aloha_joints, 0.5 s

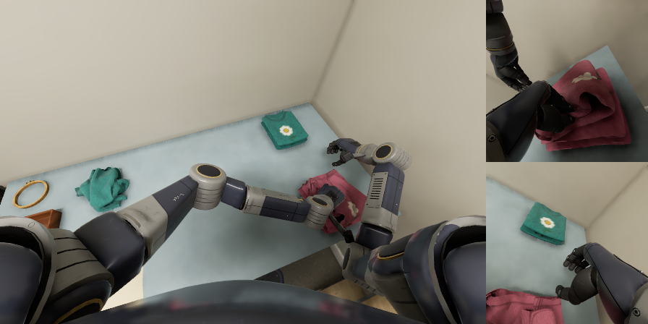R joints 64 22 -38 87 39 -70 -29, 504 -369 118, 8 12 -99, 99 9 9, 40, tips 15 19 124, 21 75 125, 4 74 125, -13 75 122, -28 76 110. L joints -34 52 -86 58 8 -46 70, 326 -326 67, 13 -16 -98, -61 77 -20, 0, tips 14 -37 125, 21 -50 126, 4 -49 124, -12 -48 122, -28 -49 110. Torso joints 683. Base. Head 0 58. Camera 102 -3 729, 53 0 -85, 0 -100 0
[-0.598, 0.912, -1.497, 1.015, 0.131, -0.799, 1.223, 0.00, 0.014, -0.037, 0.125, 0.021, -0.050, 0.126, 0.004, -0.049, 0.124, -0.012, -0.048, 0.122, -0.028, -0.049, 0.110, 1.112, 0.384, -0.663, 1.520, 0.687, -1.222, -0.509, 0.42, 0.015, 0.019, 0.124, 0.021, 0.075, 0.125, 0.004, 0.074, 0.125, -0.013, 0.075, 0.122, -0.028, 0.076, 0.110, 0.683, 0.000, 0.000, 0.000, -0.001, 1.012]

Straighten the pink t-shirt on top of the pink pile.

[-0.496, 0.984, -1.529, 1.092, 0.371, -0.757, 0.964, 0.00, 0.019, -0.072, 0.108, 0.019, -0.030, 0.117, 0.005, -0.042, 0.120, -0.012, -0.047, 0.122, -0.028, -0.049, 0.110, 1.112, 0.384, -0.663, 1.521, 0.688, -1.223, -0.509, 0.42, 0.015, 0.019, 0.124, 0.021, 0.075, 0.125, 0.004, 0.074, 0.125, -0.013, 0.075, 0.122, -0.028, 0.077, 0.110, 0.683, 0.000, 0.000, 0.000, -0.002, 1.012]
